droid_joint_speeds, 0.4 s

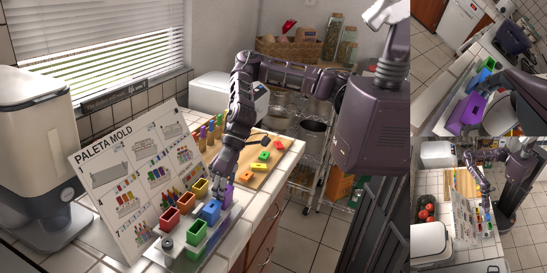R joints 97 27 -108 118 65 -44 42, 424 61 110, -1 1 -100, 49 87 0, 48, tips 12 10 104, 19 70 105, 5 70 105, -8 36 47, -18 35 43. Torso joints 728. Base. Camera 473 739 643, 2 -88 -48, -100 -4 3

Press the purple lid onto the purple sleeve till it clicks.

[-0.04, -0.01, -0.01, -0.02, -0.05, 0.01, 0.01, 0.58, 0.000, 0.000, 0.000, 0.000, 0.000, 0.000, 0.000, 0.000, 0.000, 0.000, 0.000, 0.000, 0.000, 0.000, 0.000, -0.001, 0.000, 0.000, 0.000]
